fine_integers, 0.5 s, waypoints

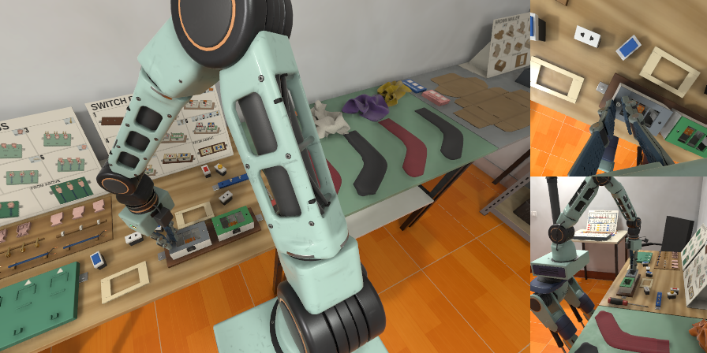R 368 238 73, 0 0 -100, 69 -72 0, 15. Base. Camera -8 106 687, 60 -25 -76, -38 -93 0
36812,23837,7324,29107,11743,-29,1535,0,0,0

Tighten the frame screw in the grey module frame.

36872,23797,7284,27839,14546,-43,1535,-6,-1,0
